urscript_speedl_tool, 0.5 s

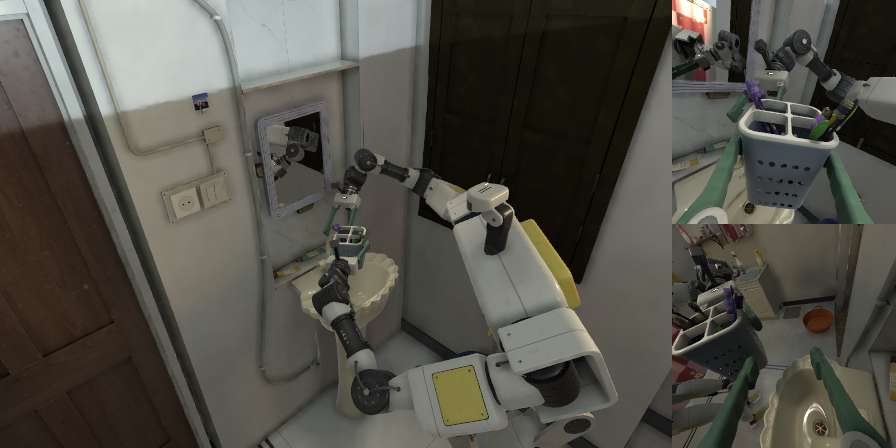R -40 843 1294, -33 57 -75, -85 16 49, 80. L 10 823 1179, 23 9 97, 97 -4 -22, 105. Camera 2024, -3 53 85, 100 5 0

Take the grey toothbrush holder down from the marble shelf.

speedl(in_tool([0.004, 0.045, 0.012, -0.12, -0.30, 0.10]), a=5) # right
rq_move(104) # right
speedl(in_tool([-0.032, -0.012, 0.005, 0.02, 0.00, 0.00]), a=5) # left
rq_move(59) # left
